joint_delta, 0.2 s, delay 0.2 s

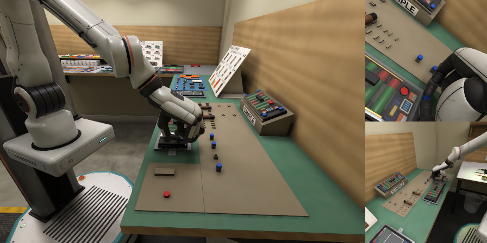R joints 2 2 121 26 31 -58, 592 57 842, 0 0 -100, 93 37 0, 0, tips 24 52 152, 27 79 154, 9 64 90, -14 61 80, -31 59 72. Torso joints 348. Base. Camera 749 -343 1143, -32 83 -46, 93 37 1

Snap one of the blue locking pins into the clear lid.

R500511515530479477500t504522490i504478487m500501499r500500500l501500500 T499 B500500500
